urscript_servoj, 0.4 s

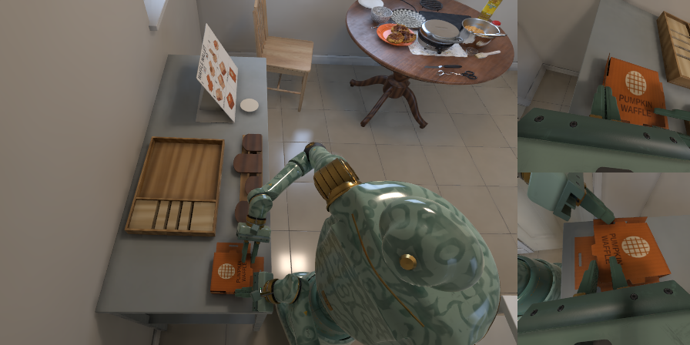R joints -28 44 6 132 -124 58 -76, 322 -225 50, 45 65 -62, 89 -38 24, 22. L joints 49 4 -90 106 26 -98 -73, 389 -131 55, 68 -36 -64, -40 -91 10, 1. Torso joints 352. Base. Camera 437 46 1049, -24 -50 -84, -92 38 4
servoj([-0.4896, 0.7710, 0.1101, 2.3122, -2.1600, 1.0058, -1.3269]) # right
rq_move(204) # right
servoj([0.8524, 0.0619, -1.5666, 1.8576, 0.4595, -1.7099, -1.2709]) # left
rq_move(253) # left
set_torso([0.352])
set_base([0.000, 0.000, 0.0000])

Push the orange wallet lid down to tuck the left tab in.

servoj([-0.4885, 0.7709, 0.1095, 2.3099, -2.1580, 1.0053, -1.3289]) # right
servoj([0.8381, -0.0160, -1.5777, 1.8000, 0.4838, -1.8492, -1.2986]) # left
rq_move(255) # left
